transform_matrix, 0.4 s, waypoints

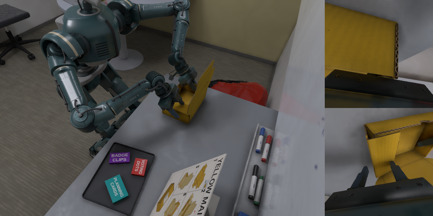R 538 -74 823, 43 30 -85, -13 95 28, 62. L 551 137 777, 68 0 -74, 2 100 1, 9. Base. Camera 773 -712 1531, -31 62 -72, 88 47 3
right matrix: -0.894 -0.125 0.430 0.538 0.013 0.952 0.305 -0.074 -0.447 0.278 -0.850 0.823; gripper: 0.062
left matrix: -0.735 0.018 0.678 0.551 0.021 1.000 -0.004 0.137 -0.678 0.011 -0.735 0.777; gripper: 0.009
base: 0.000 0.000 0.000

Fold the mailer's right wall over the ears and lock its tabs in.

right matrix: -0.853 -0.015 0.522 0.540 0.013 0.999 0.049 -0.067 -0.522 0.048 -0.852 0.799; gripper: 0.044
left matrix: -0.715 0.009 0.699 0.552 0.022 1.000 0.010 0.137 -0.699 0.023 -0.715 0.766; gripper: 0.000
